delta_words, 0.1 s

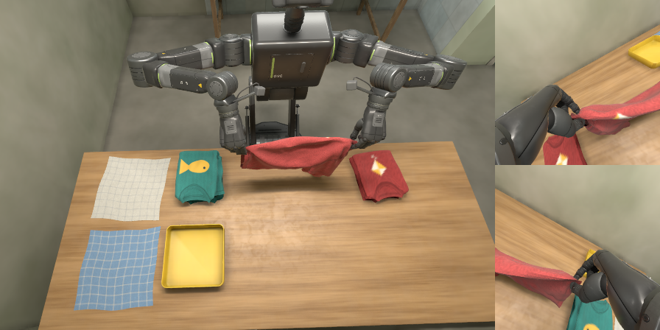R -17 771 416, 21 98 1, 3 0 -100, 0, tips 16 38 123, 16 55 124, 7 45 63, -10 43 56, -22 42 51. L 336 760 429, -20 98 0, -4 0 100, 0, tips 15 -38 124, 17 -54 125, 7 -45 63, -10 -43 56, -22 -42 51. Base. Camera 1074, -1 91 42, 100 1 0

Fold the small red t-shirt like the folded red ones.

R right 0t500511496i502490496m500500500r500500500l500500501 L right 0t501488496i502511495m500500500r500500500l501501500 B500500500
